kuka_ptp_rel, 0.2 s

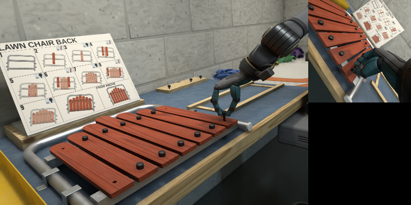R joints -101 29 -18 79 -36 62 85, 187 509 67, 10 3 -99, 96 28 10, 8, tips 13 30 104, 20 50 105, 5 51 105. Torso joints 428. Base. Camera -163 1063 289, 72 -64 -27, -68 -73 -10

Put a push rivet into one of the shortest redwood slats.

PTP_REL {A1 -0.02, A2 0.29, A3 -0.03, A4 0.49, A5 -0.15, A6 -0.61, A7 0.52}
GRIP(0.0)
